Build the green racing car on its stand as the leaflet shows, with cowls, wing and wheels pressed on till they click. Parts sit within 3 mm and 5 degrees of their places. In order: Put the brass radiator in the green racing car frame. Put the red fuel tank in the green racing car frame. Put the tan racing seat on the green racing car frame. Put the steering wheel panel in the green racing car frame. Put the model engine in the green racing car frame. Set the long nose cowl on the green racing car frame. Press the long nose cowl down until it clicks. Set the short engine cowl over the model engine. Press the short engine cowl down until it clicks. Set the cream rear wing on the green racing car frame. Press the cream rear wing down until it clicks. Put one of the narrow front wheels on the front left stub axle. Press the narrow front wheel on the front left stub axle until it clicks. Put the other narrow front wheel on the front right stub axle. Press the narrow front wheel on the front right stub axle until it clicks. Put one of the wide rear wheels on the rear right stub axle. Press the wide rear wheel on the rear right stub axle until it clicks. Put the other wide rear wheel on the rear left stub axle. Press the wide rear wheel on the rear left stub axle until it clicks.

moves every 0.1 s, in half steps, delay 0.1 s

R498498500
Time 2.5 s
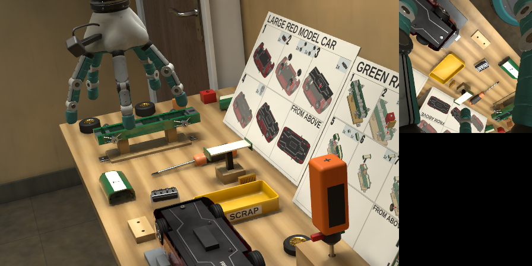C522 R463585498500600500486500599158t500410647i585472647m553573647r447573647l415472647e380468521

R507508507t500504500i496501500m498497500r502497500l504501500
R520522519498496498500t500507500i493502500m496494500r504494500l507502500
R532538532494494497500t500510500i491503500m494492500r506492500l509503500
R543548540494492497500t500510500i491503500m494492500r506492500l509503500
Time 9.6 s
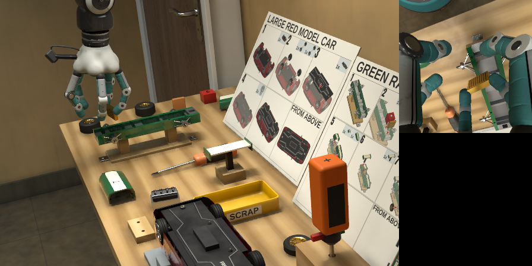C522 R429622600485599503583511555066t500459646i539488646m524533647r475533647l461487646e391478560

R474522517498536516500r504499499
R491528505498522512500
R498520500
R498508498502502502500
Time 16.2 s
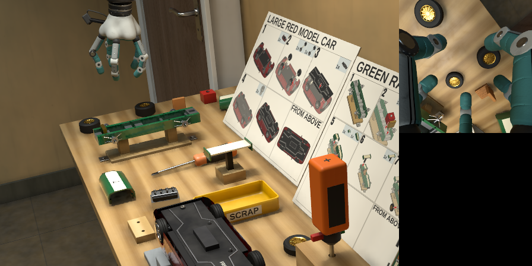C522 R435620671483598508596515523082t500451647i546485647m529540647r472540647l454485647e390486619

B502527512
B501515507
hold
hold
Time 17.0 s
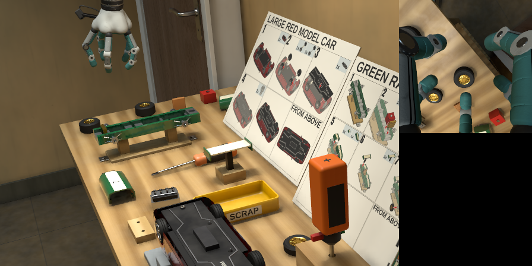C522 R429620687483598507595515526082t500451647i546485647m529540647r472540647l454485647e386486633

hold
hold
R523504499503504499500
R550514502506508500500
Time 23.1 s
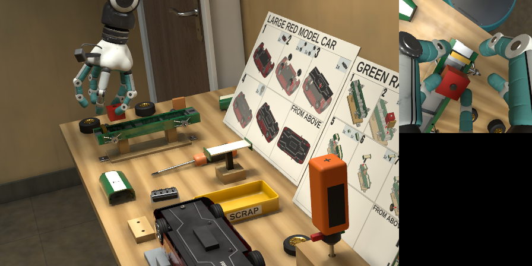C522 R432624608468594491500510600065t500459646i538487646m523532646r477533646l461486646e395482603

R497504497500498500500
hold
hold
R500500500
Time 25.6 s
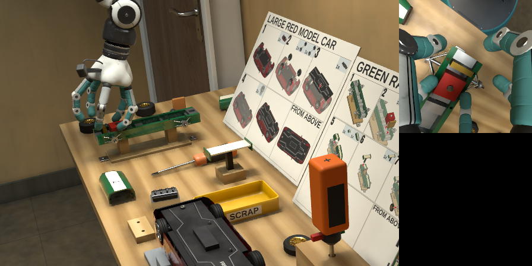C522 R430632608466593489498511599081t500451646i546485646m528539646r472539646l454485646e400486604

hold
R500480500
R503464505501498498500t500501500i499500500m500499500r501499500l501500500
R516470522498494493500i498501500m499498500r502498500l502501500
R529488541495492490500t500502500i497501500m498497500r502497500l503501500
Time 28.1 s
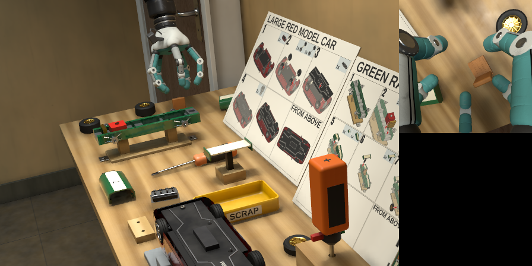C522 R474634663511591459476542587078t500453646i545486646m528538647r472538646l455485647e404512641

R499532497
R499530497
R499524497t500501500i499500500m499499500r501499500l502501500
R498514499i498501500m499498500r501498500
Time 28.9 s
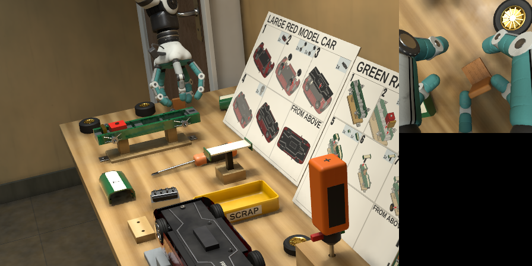C522 R473644664510591459479542588074t500455646i543486646m526536646r474536646l458486646e407519643

R497500501t500504500i496501500m497496500r503497500l504501500
Rt500501500i499500500m499499500r501499500l501500500
Ri499500499m499499499r501499499l502500499
Ri499500500
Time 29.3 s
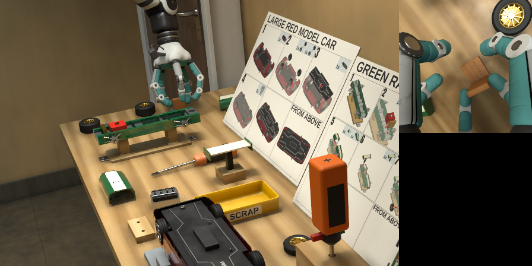C522 R473644664510591459479542588066t500459646i539487646m524533646r475533646l461488646e407519643

hold
R499496497
R499478497
R499454497500502500500
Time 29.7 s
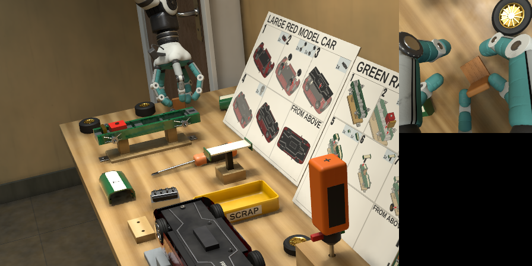C522 R473644664510591459479542588066t500458646i538487646m524532646r475533646l463488646e407519643

R494438485504516499500
R489432469509536499500
R484428446511556499500
R476430425511568499500
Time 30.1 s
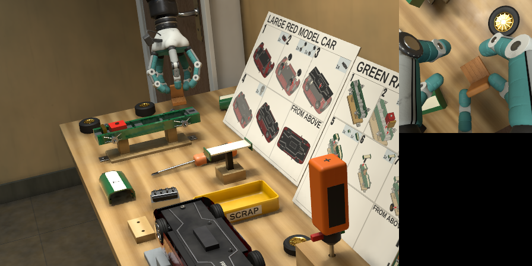C522 R472633661505592461491539592066t500458646i538487646m524532646r475533646l463488645e405510639

R468442403509570499500
R461460386506564502500
R459472379503558503500
R459476379501556504500
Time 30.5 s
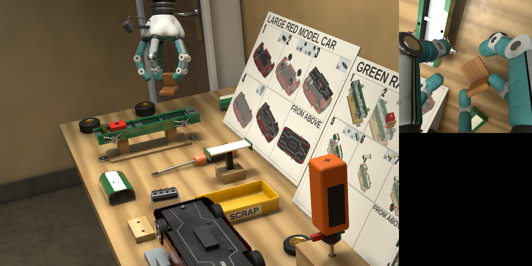C522 R465621642488594469537533587066t500458646i538487646m524532646r475533646l463488645e403496625

R463484393500558506500
R469494414498562508500
R483508444493566508500
R494520473490568511500
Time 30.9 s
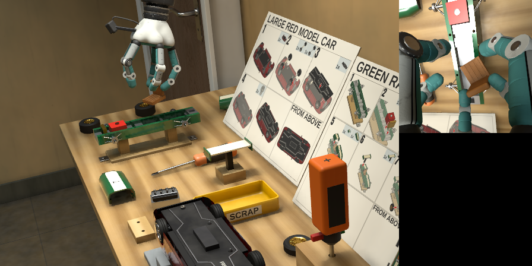C522 R457618620473594479570535562066t500458646i538487646m524532646r475533646l463488645e402490611

R497530489492550510500
R497532495496526505500
R497520497497510501500
R499506497
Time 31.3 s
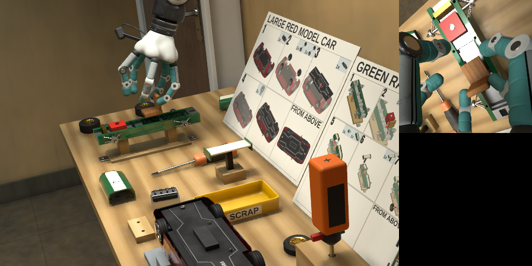C522 R456623616460591486585542531066t500458646i538487646m524532646r475533646l463488645e409496608

hold
hold
R497506501499502502500
R495512503498502506500
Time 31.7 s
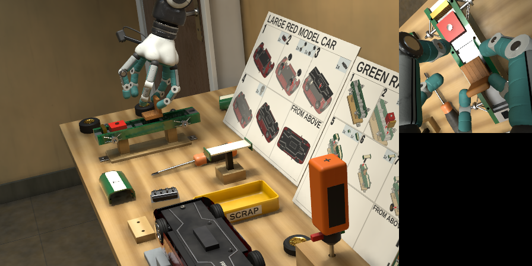C522 R456624616460591486586542530066t500458646i538487646m524532646r475533646l463488645e409497608

R496514501
R498512499
R499514497
R499514497
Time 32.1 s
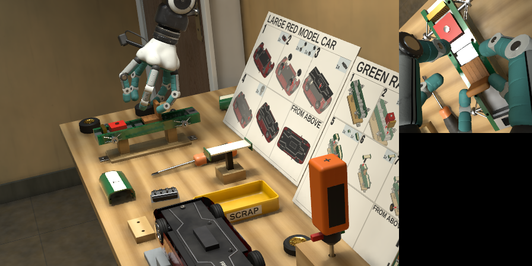C522 R455627617457589485585545528066t500458646i538487646m524532646r475533646l463488645e411500609

R499514497
R499512497
hold
R498502499
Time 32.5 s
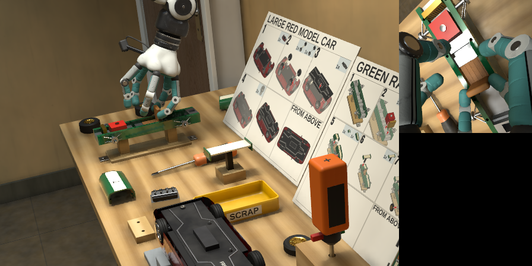C522 R455631616457589485585545528066t500458646i538487646m524532646r475533646l463488645e413502609

hold
hold
R497496497m499500500
R495494496i501500500r501501501l499500501
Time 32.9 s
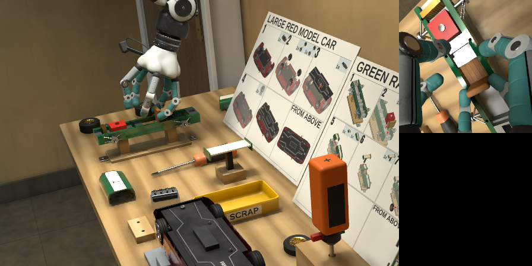C522 R455631617457589485585545528066t500458646i538487646m524532646r475532646l463488645e413502609

R495494496t500498500i503499500m501502501r500502501l496499501
R494496498m501503501r499502500
R494496498t500495500i506498500m504506501r497505500l494498500
R495496496m503505500
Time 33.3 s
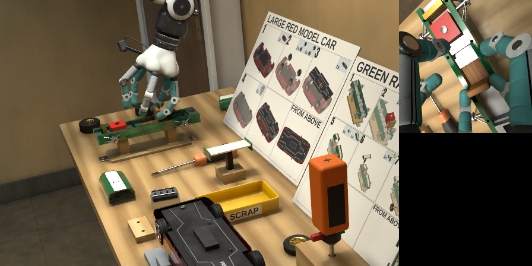C522 R455630616458589485585545528069t500457646i540487646m525534646r475534647l460487646e412501609

R497496497m502503500l496499500
hold
hold
R498474499500502500500
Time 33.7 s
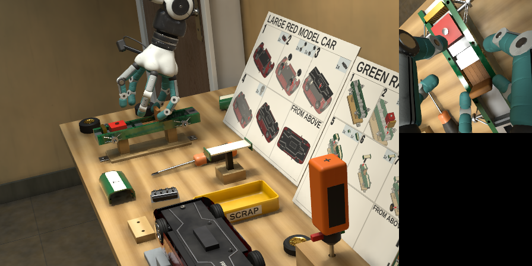C522 R454630616458589485585545528079t500453646i545485646m528538647r472538646l455486646e412500609

R500452500499504497500t500502500i499501500m499499500r501499500l501500500
R506452508497518491500t500505500i496502500m497496500r503496500l505501500
R512464521492534480500t500508500i492503500m495493500r505493500l508503500
R522472537488552471500t500510500i490503500m494491500r506491500l510503500
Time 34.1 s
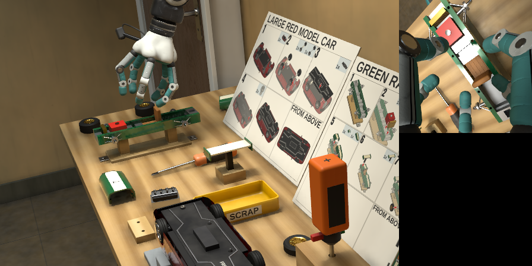C522 R455622618461591488589541519073t500456646i543486646m526536647r474536647l458486646e408495608

R530474550488564465500t500511500i489503500m493491500r507491500l511504500
R541472562491572463500t500502499i497501499m498497499r502497499l503501499
R548468572495574463500t500502499i497501499m498497499r502497499l503501499
R554466581499574464500t500502500i499500500m499498500r501499500l501500500
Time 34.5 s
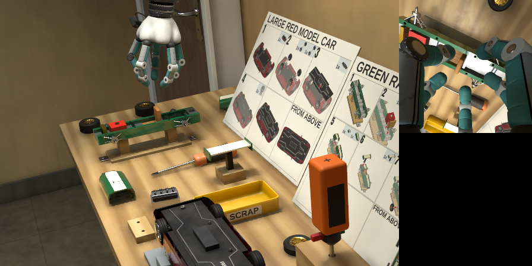C522 R464616630482598494594516470053t500465646i533489646m520528646r479528646l467489646e402489610

R556464586503576465500t500500501i500500501m500499500r501500500l500500501
R553466583509576465500t500501500i499500500m499498500r501499500l502501500
R547470574511574466500t500501500i500500501m499500500r500500501l500500501
R541476562514570469500t500499500m500501500
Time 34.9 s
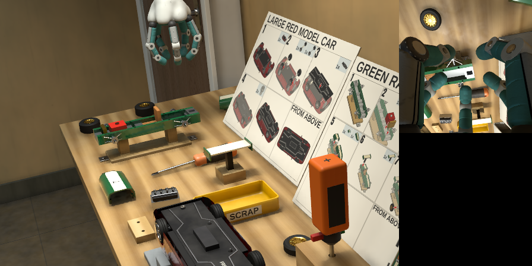C522 R477609649506600501564496423051t500467646i533489646m519526646r480527646l468490646e397487616

R534480551515562473500t500502499i498501499m499499499r501498499l502501499
R524484537513548479500t500501501i499501500m500500501r501499500l502501500
R515488524509532486500t500501500i498501499m499499500r502498499l503501499
R506494508504516493500i497501500m499498500r502498500l503501500
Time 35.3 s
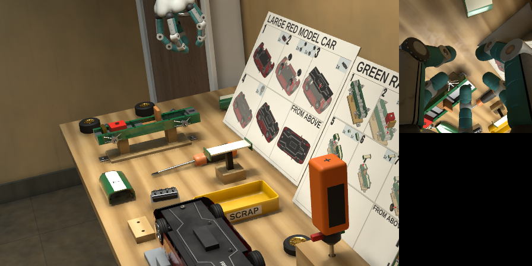C522 R484606660525597503526497403049t500468646i532490646m519526646r481526646l469490646e394486619

R500498500503504497500i499500500m500499500r500499500l500500501
R499498497t500502500i499500500m499498500r501499500l502500500
Rt500501500m500501500r499501500l499500500
Rl499500500
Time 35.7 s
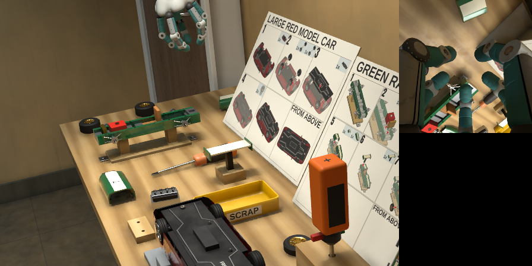C522 R485605661527596504522498402046t500469646i530490646m518525646r482525646l471490647e394485620

R499508497e502510501
R499522497e502526501
R499536497e502540501
R499546497e504546501
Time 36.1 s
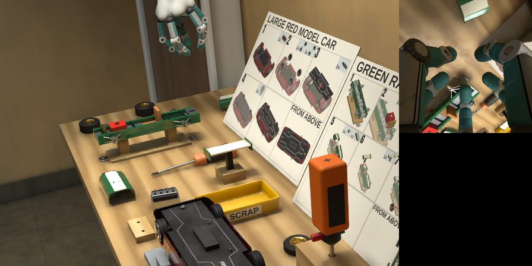C522 R485609661527596504522498402047t500469646i530490646m518526646r481526646l470490647e394488620

R499548497e506546502
R499544497e504544501
R497538497e502542501
R497536497e500542500
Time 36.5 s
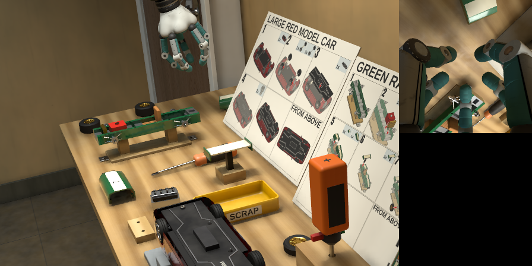C522 R485620661527596504522498402048t500469646i530490646m518526646r481526646l470490647e395498620

R499540497e502544501
R499540497e502544501
R499532497e498540499
R499516497e496528499
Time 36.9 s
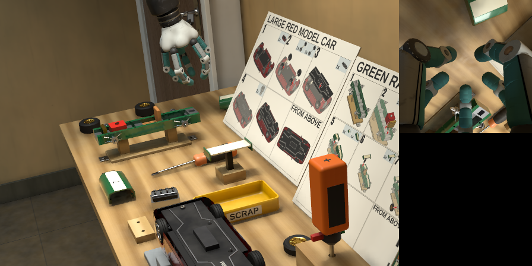C522 R484629661527596504522498402048t500469646i530490646m518526646r481526646l470490647e395507620

hold
hold
hold
hold
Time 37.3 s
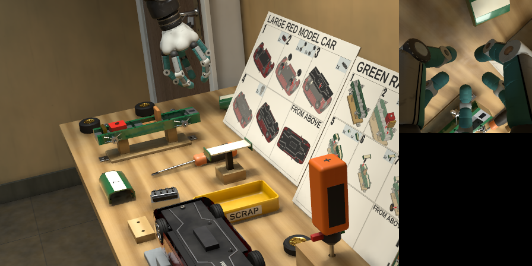C522 R484630661527596504522498402048t500469646i530490646m518526646r481526646l470490647e394510620

hold
R513498506505508497500
R526498517511518493500
R543496531518526489500
